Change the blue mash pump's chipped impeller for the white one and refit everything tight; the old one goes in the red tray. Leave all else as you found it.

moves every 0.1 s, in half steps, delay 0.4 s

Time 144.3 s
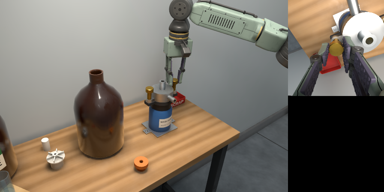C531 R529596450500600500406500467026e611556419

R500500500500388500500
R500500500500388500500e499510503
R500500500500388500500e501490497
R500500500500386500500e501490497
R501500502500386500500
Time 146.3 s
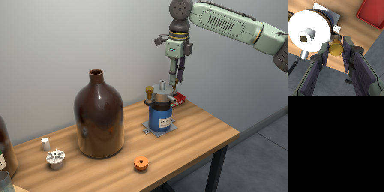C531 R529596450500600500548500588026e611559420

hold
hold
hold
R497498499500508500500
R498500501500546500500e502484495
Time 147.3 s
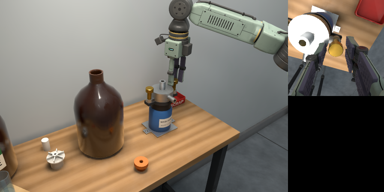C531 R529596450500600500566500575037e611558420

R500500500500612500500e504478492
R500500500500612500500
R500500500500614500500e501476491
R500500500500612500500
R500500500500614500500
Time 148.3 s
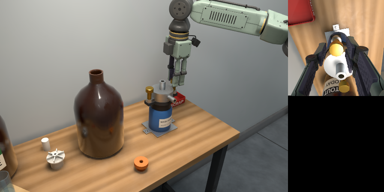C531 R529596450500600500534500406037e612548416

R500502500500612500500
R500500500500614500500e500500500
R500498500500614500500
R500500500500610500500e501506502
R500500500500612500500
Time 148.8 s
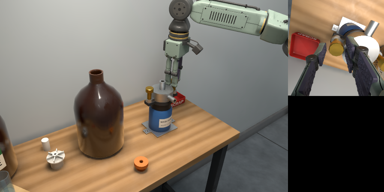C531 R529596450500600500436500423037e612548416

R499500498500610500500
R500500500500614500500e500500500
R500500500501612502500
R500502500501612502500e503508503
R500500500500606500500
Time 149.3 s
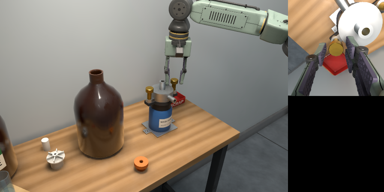C531 R529596450500600500401500517037e612548416

R500500500500570500500
R500500500500532500500
hold
hold
hold
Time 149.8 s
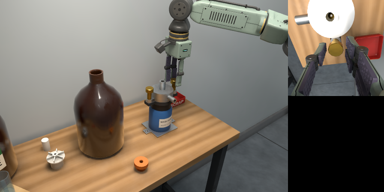C531 R529596450500600500460500592037e612548416

R500500500500500500463
hold
hold
hold
hold
hold
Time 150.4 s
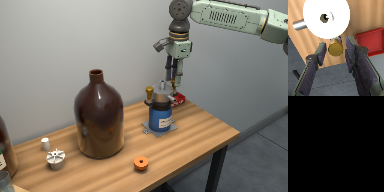C531 R529596450500600500467500594036e612547416

hold
hold
R499500503500474500500
R499500503500430500500
R498500501500400500500
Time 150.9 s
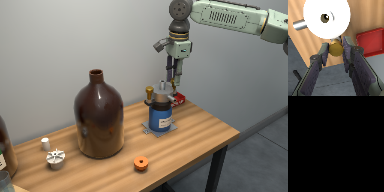C531 R529596450500600500467500594026e612547416

R500500500500390500500e499522509
R500500500500388500500
R500500500500388500500e498520507
R498500501500388500500
R500500500500386500500e496516506
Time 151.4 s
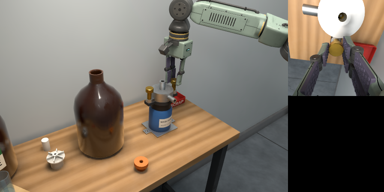C531 R529596450500600500423500564026e612551417

R500500500500388500500
R500500500500386500500
R500500500500386500500e500496500
R500500500500388500500e501482496
R500500500500390500500
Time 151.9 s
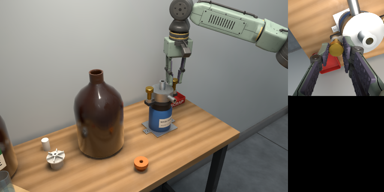C531 R529596450500600500406500466026e612556419

R500500500500386500500e497512503
R500500500500388500500e499492498
R500500500500388500500e501490497
R500500500500390500500
R500500500500386500500e497512503
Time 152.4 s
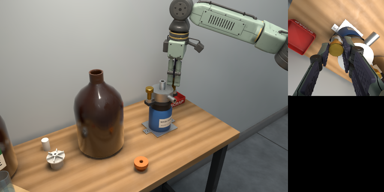C531 R529596450500600500482500402026e611558419

R500500500502388499500e501492497
R501498502500388500500e503490497
R501498502500388500500e500500500
R501498502500386500500
R501498502500388500500e501494497
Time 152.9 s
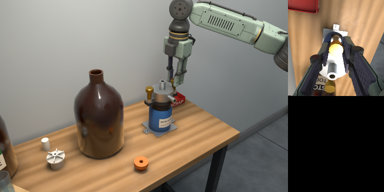C531 R529596450500600500576500435026e611558420

R501498502501390502500e505486496
R501498502501386502500
R501498502501386502500e499514504
R501498502501412502500
R501498502501452502500
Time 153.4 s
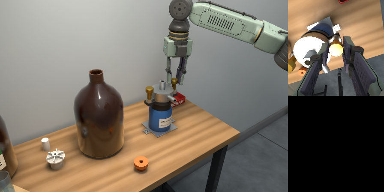C531 R529596450500600500595500532026e611558419

R501498502501482502500
hold
hold
R501498502500502500511
hold
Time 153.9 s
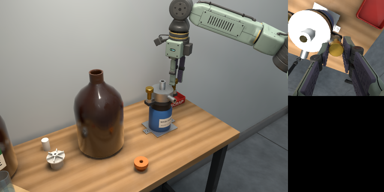C531 R529596450500600500548500588026e611559420

hold
hold
R498500501500508500500
R498502501500546500500e503492497
R500502500500588500500
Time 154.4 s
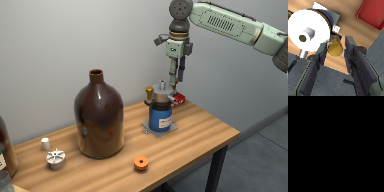C531 R529596450500600500547500588037e611559420

R501500497500608500500e506480494
R499498498500612500500
R500498500500614500500e504478492
R500500500501612502500
R501500502500612500500e504480492
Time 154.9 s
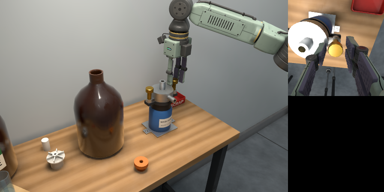C531 R529596450500600500580500561037e611558420

R500500500500612500500
R500500500500612500500e501474491
R500500500500614500500
R500498500500612500500e500474489
R500500500500612500500e500488494
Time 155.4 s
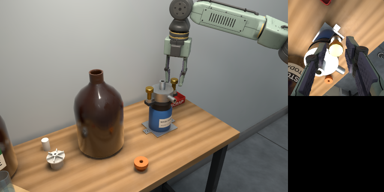C531 R529596450500600500592500462037e612553418

R500500500500614500500
R500500500500612500500
R500500500500612500500e501508504
R500500500500614500500
R500502500500614500500
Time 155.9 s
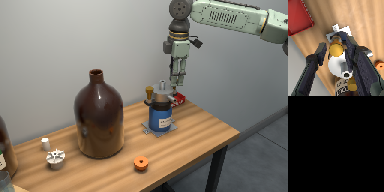C531 R529596450500600500513500401037e612547416

R500500500500610500500e500500500
R500498500500612500500
R500500500500612500500
R500500500500614500500e501504502
R500500500501612502500
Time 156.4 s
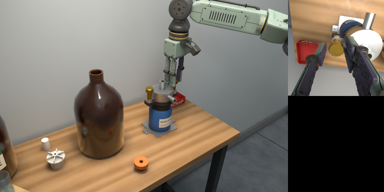C531 R529596450500600500421500439037e612547416

R500500500500610500500e500502500
R500500500500612500500
R498500501500614500500
R500500500500604500500e501508504
R500500500500568500500
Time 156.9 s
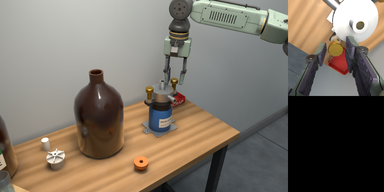C531 R529596450500600500407500537037e612547416

hold
R500500500500504500500
hold
R500500500500500500463
hold
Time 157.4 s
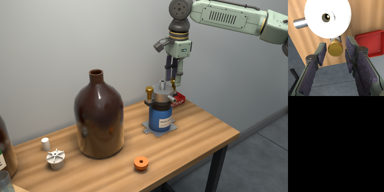C531 R529596450500600500462500593037e612548416

hold
hold
hold
hold
hold
hold
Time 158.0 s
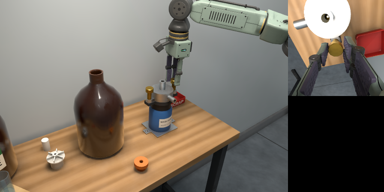C531 R529596450500600500464500593027e612548416

R501500502500476500500
R501500502500432500500
R501500502500398500500
R501500502500388500500e499524509
R501498502500388500500
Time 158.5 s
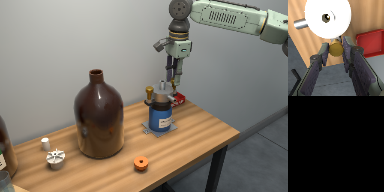C531 R529596450500600500464500593026e612548416

R499498503500388500500e498518505
R501498502500390500500
R501498502500388500500e498518505
R501498502500386500500
R498498501500388500500e498502501
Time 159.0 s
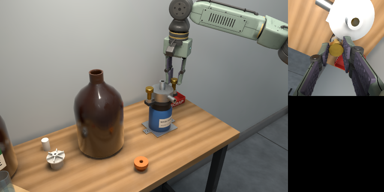C531 R529596450500600500406500534026e612554418

R500498500500388500500e501488497
R500498500500386500500e501492497
R500498500500388500500
R500498500500390500500e498502501
R500498500500388500500e501488497
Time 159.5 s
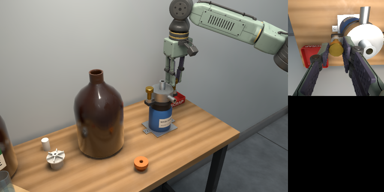C531 R529596450500600500423500437026e611558419

R500498500500388500500e499492498
R500498500500388500500
R500498500500386500500e498502501
R500498500500386500500e501488497
R500498500500388500500
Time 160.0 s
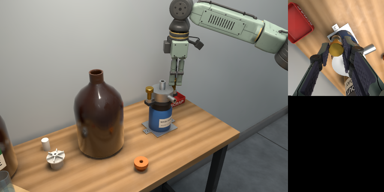C531 R529596450500600500516500401026e611557419

R500498500500390500500e497510503
R500498500500388500500e501494497
R500498500500386500500e501486496
R501498502500386500500
R501498502500388500500e497512503
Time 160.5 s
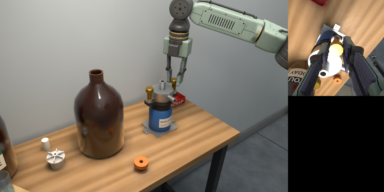C531 R529596450500600500593500465026e611557419

R501498502500388500500
R501498502500412500500e499510503
R501498502500456500500
hold
R501498502500498500500
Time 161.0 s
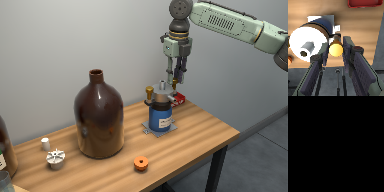C531 R529596450500600500578500562026e611558420

hold
hold
R501498502500502500511
hold
hold
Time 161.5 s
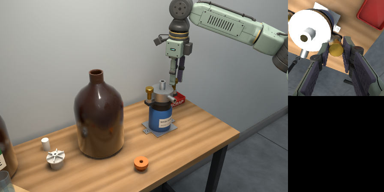C531 R529595450500600500547500588026e611560420

hold
R499500498500508500500
R499500498500546500500
R500500500500588500500e505488496
R500500500500608500500
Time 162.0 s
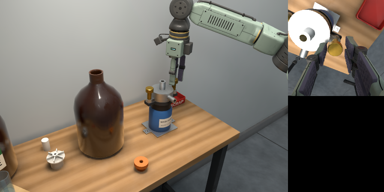C531 R529595450500600500547500588038e611559420

R500500500500612500500e504476492
R500502500500612500500
R501500502500612500500e504478492
R500500500500612500500
R500498500500612500500e502480493
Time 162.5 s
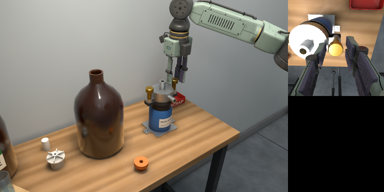C531 R529595450500600500586500552037e611558420

R500500500500610500500
R500500500500612500500e501476491
R500500500500610500500
R500500500500612500500e500474489
R500500500500614500500e499494498
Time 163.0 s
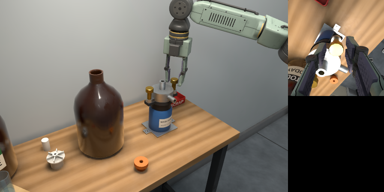C531 R529595450500600500588500452037e612552418

R500500500500614500500
R500500500500612500500
R500500500500612500500e500502500
R500498500500612500500
R500500500500610500500e500500500
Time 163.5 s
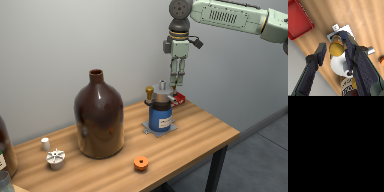C531 R529595450500600500503500400037e612547416

R500500500500610500500e501504502
R500500500500614500500
R500500500500614500500
R499500498500612500500e502500499
R500500500501612502500
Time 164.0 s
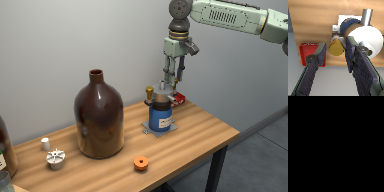C531 R529595450500600500415500447037e612547416

R501500502501610502500e503504501
R500498500500608500500
R499500498500596500500
R500500500500560500500
R500500500500522500500
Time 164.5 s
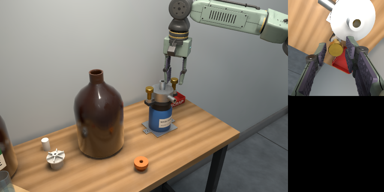C531 R529595450500600500412500547037e612547416

hold
R500500500500500500463
hold
hold
hold
